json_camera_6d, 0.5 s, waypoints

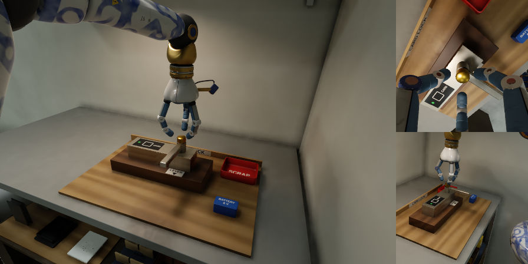R -47 -4 583, -4 90 43, -22 41 -88, 43, tips 0 -29 147, 26 15 147, -26 15 147. Camera 411, 4 -90 -43
{"arm": {"position": [-0.047, -0.004, 0.583], "rotation": [0.975, 0.127, -0.182, -0.218, 0.412, -0.884], "gripper": 0.043, "thumb": [0.000, -0.029, 0.147], "index": [0.026, 0.015, 0.147], "middle": [-0.026, 0.015, 0.147]}}

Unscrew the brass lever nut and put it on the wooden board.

{"arm": {"position": [-0.048, 0.014, 0.590], "rotation": [0.855, 0.252, -0.453, -0.517, 0.351, -0.781], "gripper": 0.026, "thumb": [0.000, -0.019, 0.147], "index": [0.019, 0.010, 0.147], "middle": [-0.019, 0.010, 0.147]}}
